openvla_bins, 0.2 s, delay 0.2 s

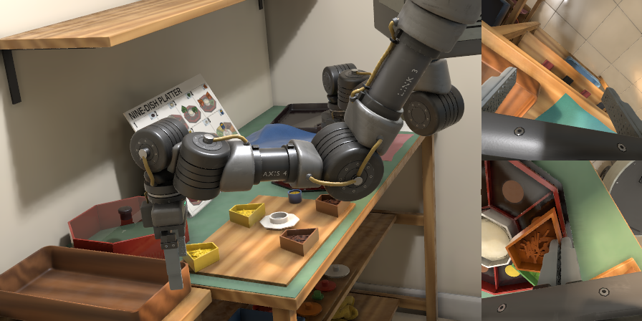R 266 -4 1914, 9 95 31, 62 19 -76, 2. L -103 172 1235, 10 94 31, 2 31 -95, 110. Base. Camera 695, -10 -94 -31

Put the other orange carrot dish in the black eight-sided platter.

129 132 130 129 128 127 0 128 128 128 128 128 128 255 128 128 128
